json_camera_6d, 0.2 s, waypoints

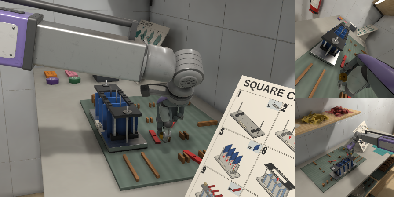R 43 93 857, -4 95 31, -16 -31 94, 19, tips 15 28 122, 24 62 123, 6 63 123, -8 28 65, -17 31 57. Base. Camera 1229, 4 -95 -32
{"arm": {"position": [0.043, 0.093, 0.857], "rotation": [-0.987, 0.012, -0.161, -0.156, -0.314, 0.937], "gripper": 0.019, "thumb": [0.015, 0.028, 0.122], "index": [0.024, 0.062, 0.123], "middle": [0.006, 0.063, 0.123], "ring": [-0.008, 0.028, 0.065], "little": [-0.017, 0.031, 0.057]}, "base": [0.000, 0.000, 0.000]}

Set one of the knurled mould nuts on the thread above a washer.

{"arm": {"position": [0.028, 0.045, 0.868], "rotation": [-0.979, 0.024, -0.202, -0.199, -0.321, 0.926], "gripper": 0.005, "thumb": [0.016, 0.044, 0.117], "index": [0.023, 0.053, 0.121], "middle": [0.005, 0.055, 0.120], "ring": [-0.008, 0.029, 0.062], "little": [-0.016, 0.031, 0.058]}, "base": [0.000, 0.000, 0.000]}
